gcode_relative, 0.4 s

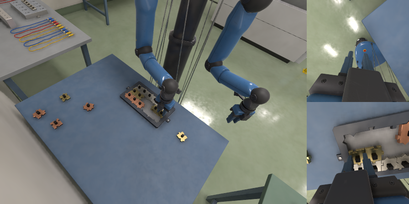R 351 -23 37, 0 0 -100, -49 -87 0, 28. L 327 364 88, 0 0 -100, 24 -97 0, 28. Base. Camera 834 -70 791, -58 -2 -81, -20 97 12

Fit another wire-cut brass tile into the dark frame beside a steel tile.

T1 G91 G1 X4.5 Y-60.0 Z26.1
